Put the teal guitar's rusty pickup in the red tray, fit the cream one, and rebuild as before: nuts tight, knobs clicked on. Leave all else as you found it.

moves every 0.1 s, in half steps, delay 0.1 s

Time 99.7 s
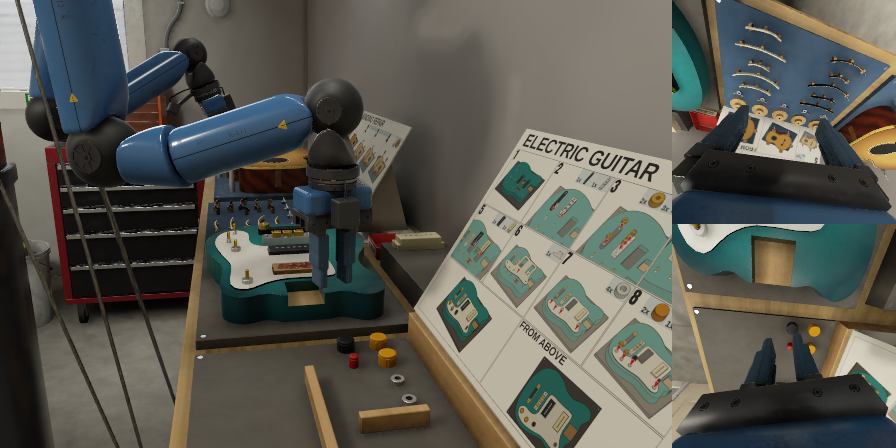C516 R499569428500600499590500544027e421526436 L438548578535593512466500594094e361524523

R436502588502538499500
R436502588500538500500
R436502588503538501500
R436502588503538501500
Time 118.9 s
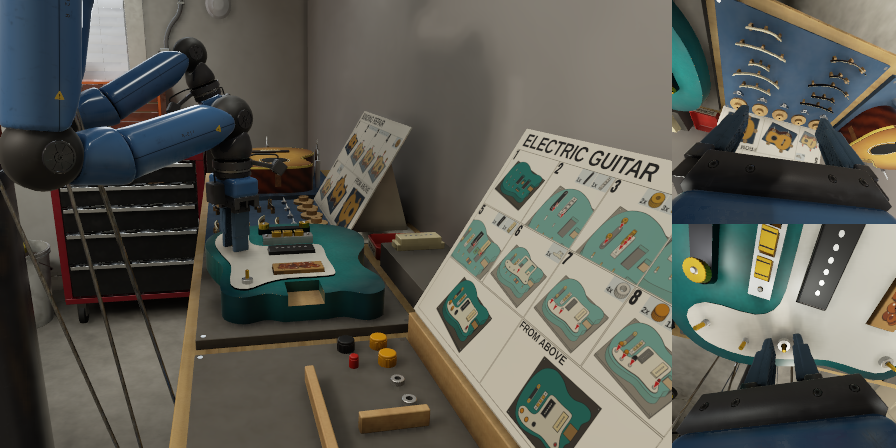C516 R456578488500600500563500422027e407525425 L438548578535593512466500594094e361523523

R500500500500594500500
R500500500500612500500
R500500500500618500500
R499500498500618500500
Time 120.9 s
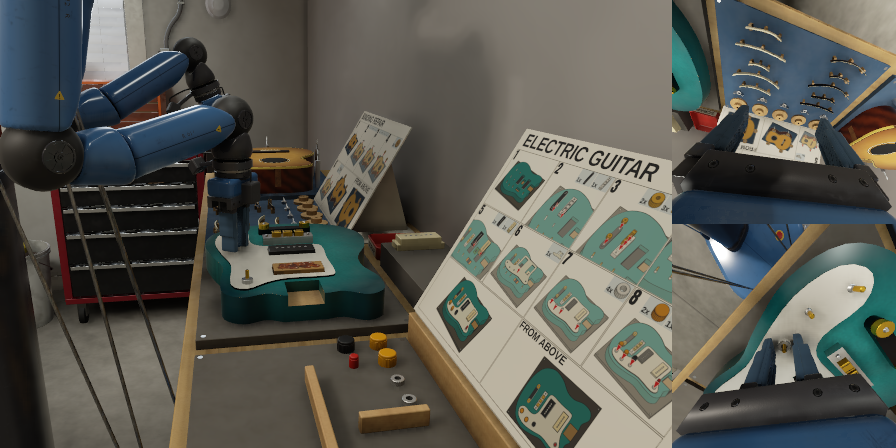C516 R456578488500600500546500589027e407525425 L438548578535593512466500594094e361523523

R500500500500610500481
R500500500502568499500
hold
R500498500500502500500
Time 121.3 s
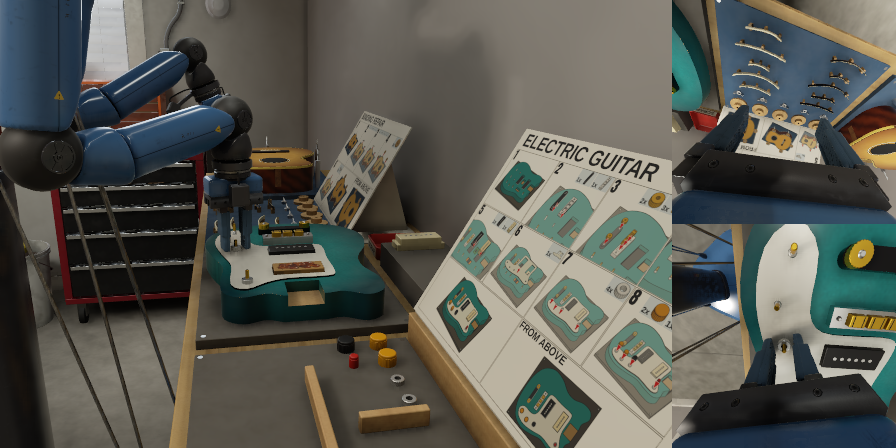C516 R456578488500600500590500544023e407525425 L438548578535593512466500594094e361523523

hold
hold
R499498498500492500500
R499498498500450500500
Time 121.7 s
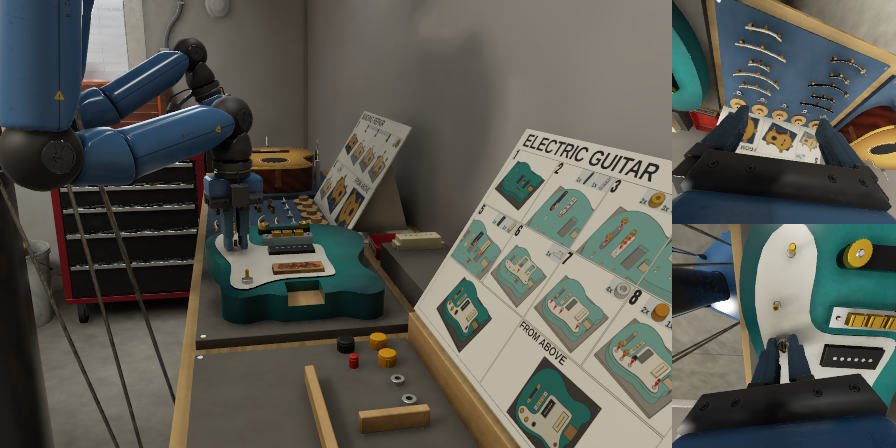C516 R456578488500600500589500545016e407525425 L438548578535593512466500594094e362524523

R500498500500406500500
R500498500500388500500
R500498500500384500500
R500498500500382500500
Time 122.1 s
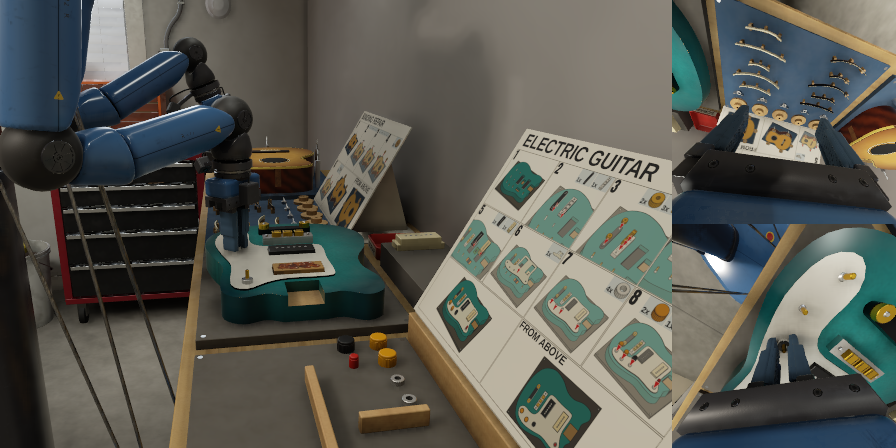C516 R456578488500600500540500592016e407525424 L438548578535593512466500594094e362524523

R499498498500382500500
R499498498500382500500
R499498498500382500500
R499498498500382500500
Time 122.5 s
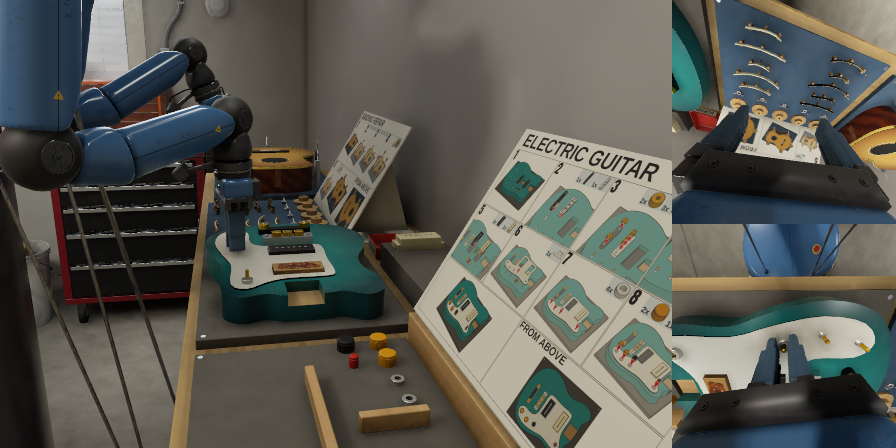C516 R456578488500600500453500588016e407525424 L438548578535593512466500594094e361524523

R499498498500382500500
R499498498500384500500
R499498498500384500500
R499498498500382500500
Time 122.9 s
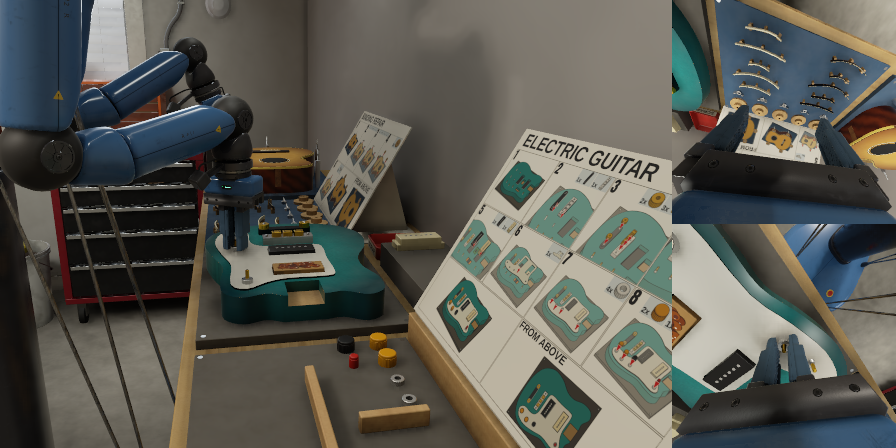C516 R456578488500600501402500518016e407525425 L438548578535593512466500594094e362524523

R499498498499382498500
R499498498499382498500
R499498498500382500500
R499498498500382500500
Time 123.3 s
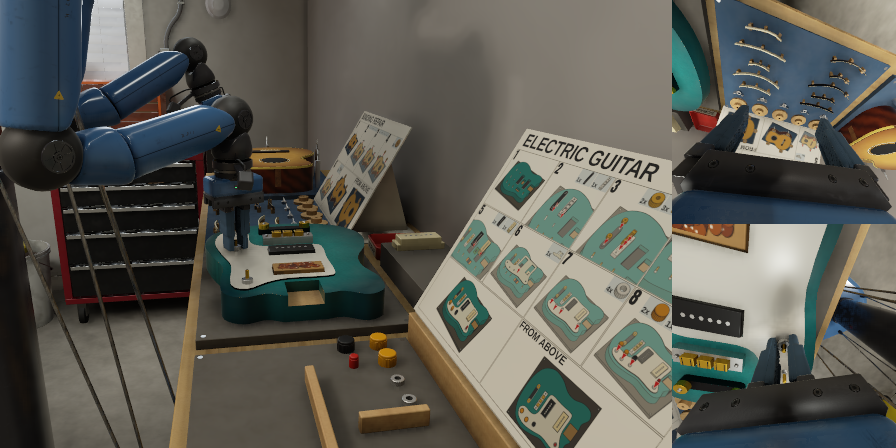C516 R456578488500600500425500434016e407525425 L438548578535593512466500594094e362524523

R500498500500382500500
R500500500500382500500
R500500500500382500500
R500500500500384500500
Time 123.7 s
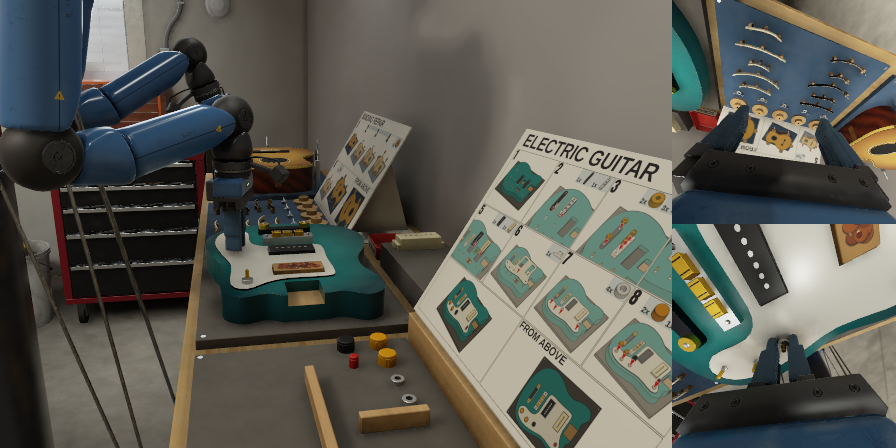C516 R456578488500600500505500400016e407525425 L438548578535593512466500594094e361523523

R500500500500392500500
R500500500500432500500
hold
hold
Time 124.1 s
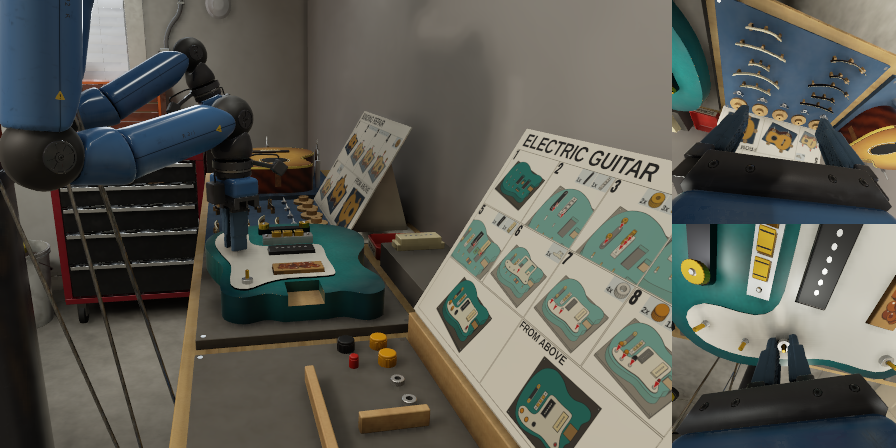C516 R456578488500600499563500422016e407525425 L438548578535593512466500594094e361523523

R500498500502500499500
hold
R500500500500500500500
hold
R498496501
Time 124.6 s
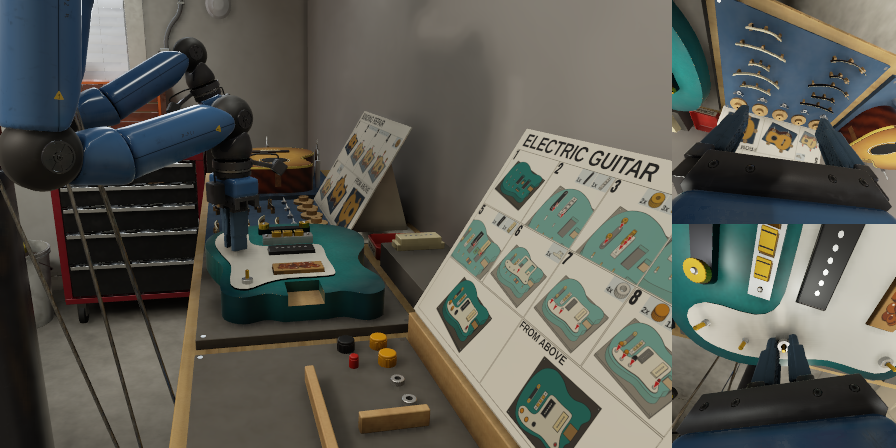C516 R456578488500600500563500422016e407525425 L438548578535593512466500594094e361523523

R498492501
hold
hold
hold
R500478500
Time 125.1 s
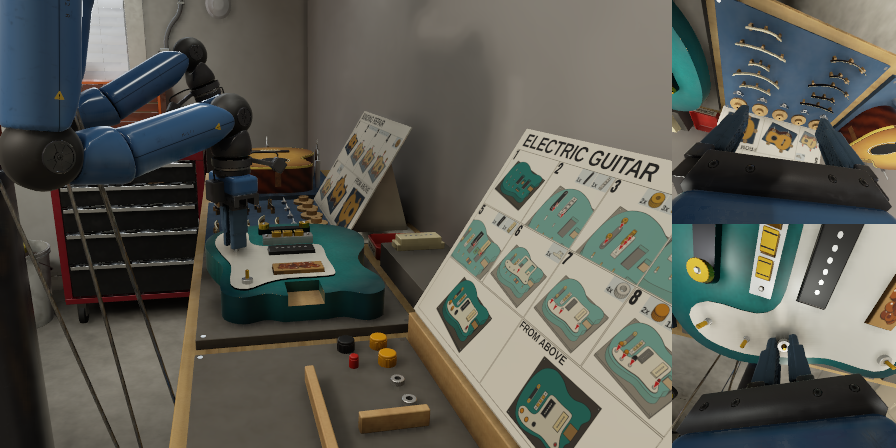C516 R455577488500600500563500422016e407525425 L438548578535593512466500594094e362524523

R503458497500504500500
R513458481500522500500
R522470464500544500500
R532482448498570501500
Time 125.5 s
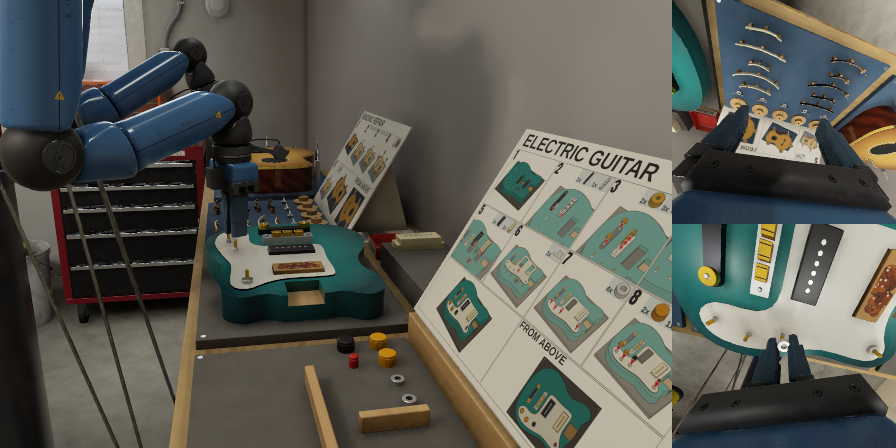C516 R457570486500600500557500418016e406525425 L438548578535593512466500594094e361523523

R541490437498590501500
R547496424500596500500
R553500416497596499500
R556500413497598499500
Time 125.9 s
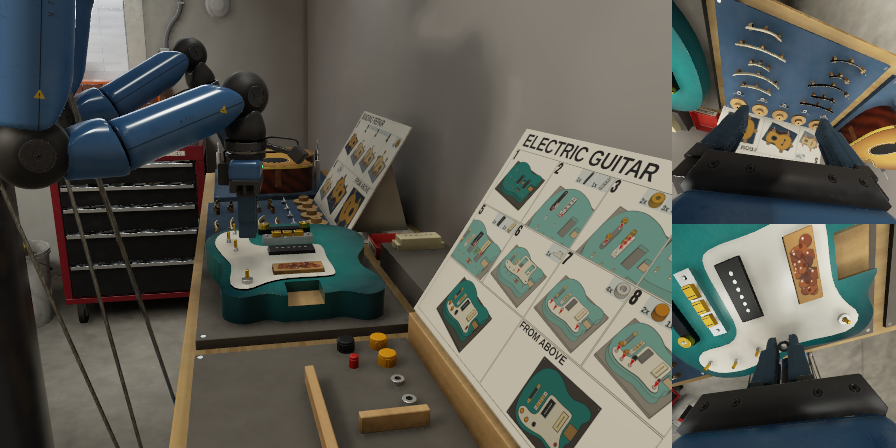C516 R465568472499600501499501400016e402525426 L438548578535593512466500594094e361523523

R556500413497598499500
R556500413497596499500
R556500413497596499500
R556500413498596501500
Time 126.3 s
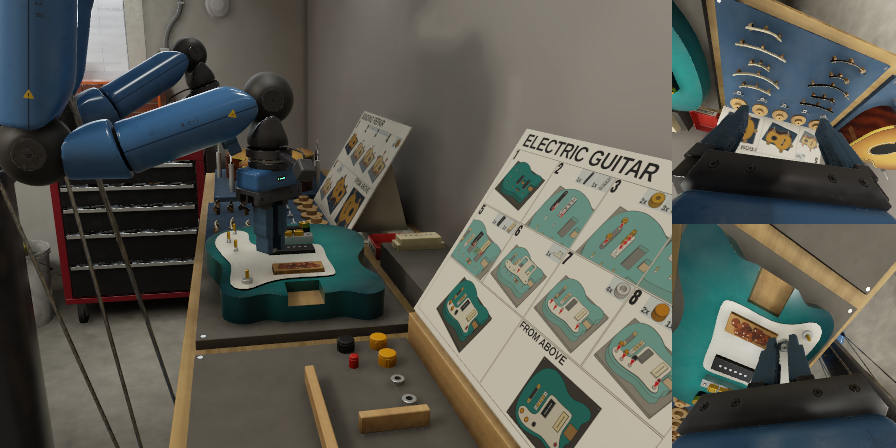C516 R477568453500600501431501427016e402525433 L438548578535593512466500594094e361523523

R555500411498598501500
R555500411498598501500
R556500413498596501500
R556500413496596501500
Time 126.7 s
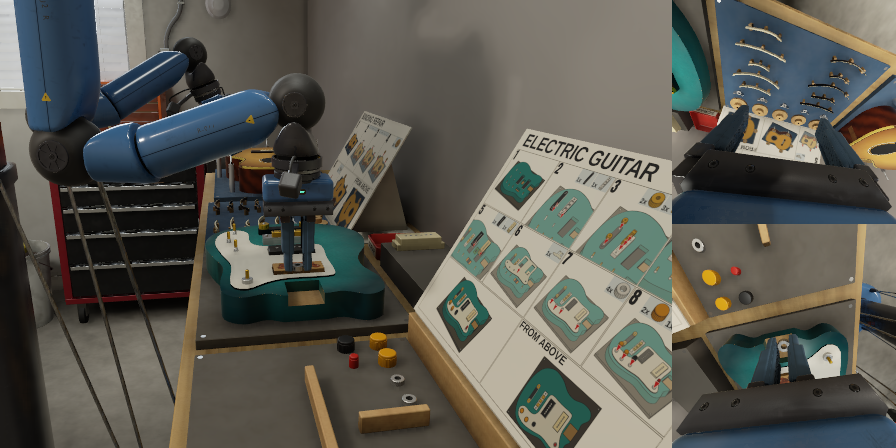C516 R489568434500600501400500493016e412526437 L438548578535593512466500594094e361523523

R556502413496598501500
R553504418497598499500
R549510423497598499500
R543520432498600501500
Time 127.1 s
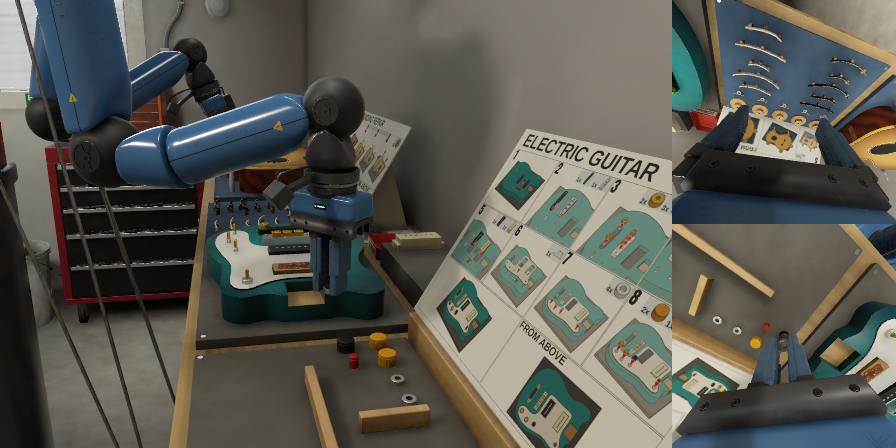C516 R501568415500600501422499562016e426526434 L438548578535593512466500594094e362523523

R538532442500598500500
R528556457499598498500
R519578473497596499500
R508580487497584499500
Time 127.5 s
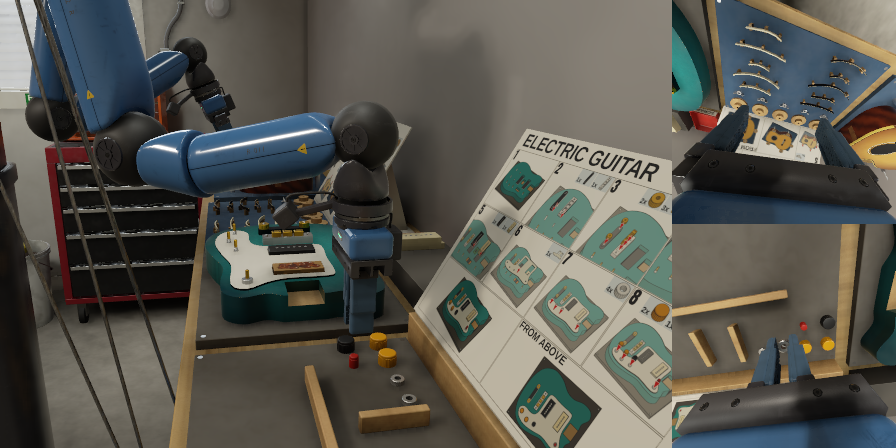C516 R509576402500600501486499599016e435524430 L438548578535593512466500594094e362523523

R501570497499566498500
R499550503500538500500
R499528503500512500500
R500512500
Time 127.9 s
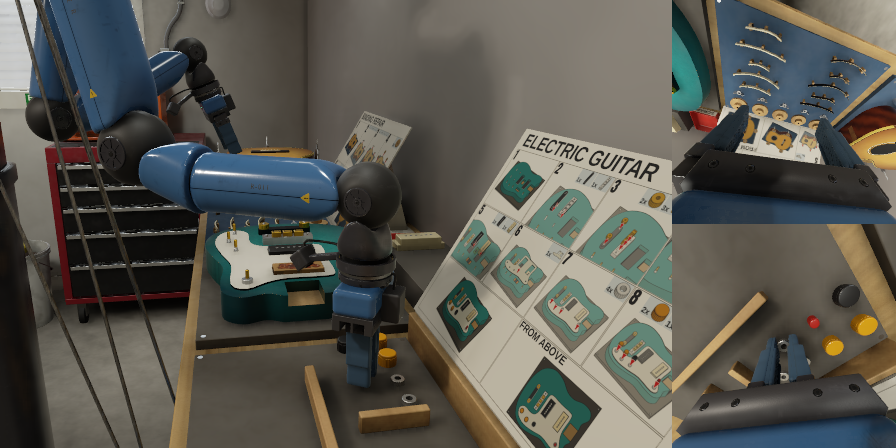C516 R510591401500600500535500594016e436524429 L438548578535593512466500594094e362524523

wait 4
R500500500500500500511
hold
hold
hold
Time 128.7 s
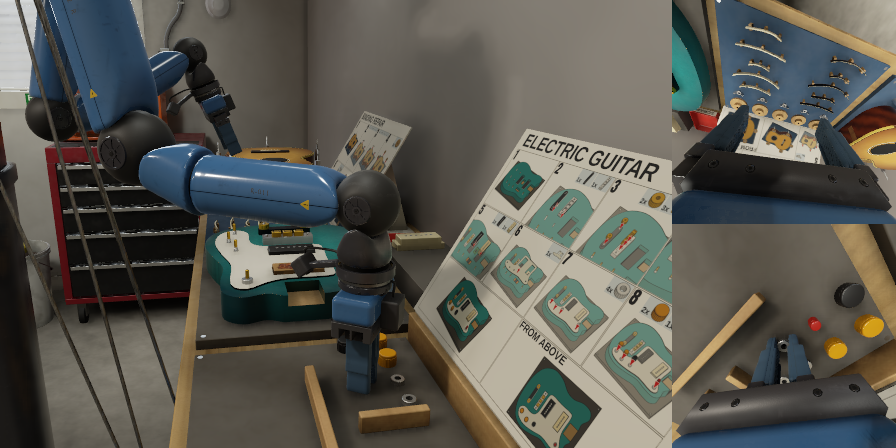C516 R511593401500600500535500594016e436524429 L438548578535593512466500594094e361524523

hold
hold
R500484500
R500458500
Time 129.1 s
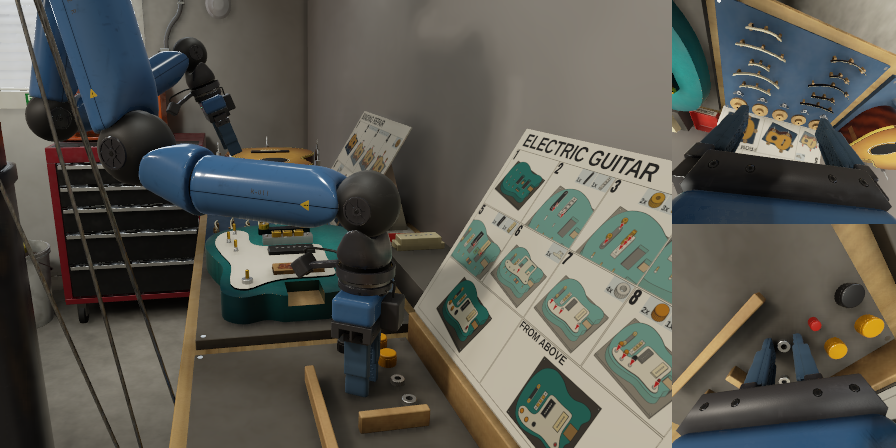C516 R511593401500600500535500594027e436524429 L438548578535593512466500594094e361524523

R497434503500522500500
R491416511500558500500
R478418524500584500500
R464434539501594502500
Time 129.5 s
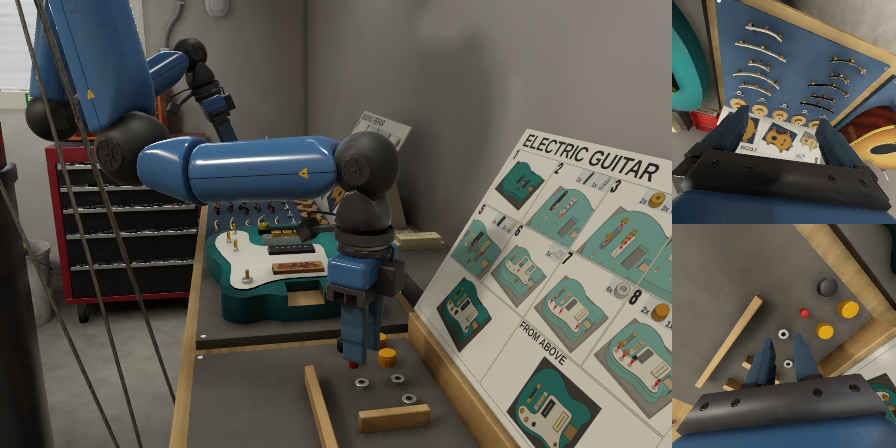C516 R510579402501600500554500584027e434524430 L438548578535593512466500594094e362523523

R453454555501594502500
R442476567500592500500
R433492574500588500500
R432500576503582501500
